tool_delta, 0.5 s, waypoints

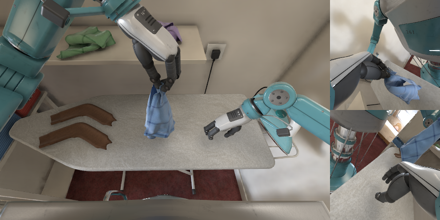R 196 487 235, 0 100 0, -100 0 -7, 42, tips 15 18 124, 21 76 125, 4 75 125. L -16 225 233, -1 100 -1, -94 0 35, 0, tips 17 -50 124, 21 -64 125, 4 -55 125. Base. Head 0 54. Camera 1457, 0 81 58, 100 0 0

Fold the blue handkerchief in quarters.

R504507492500495500487t500505500i500495500m500494500 L490500501500499477500t502472485i499517494m501511494
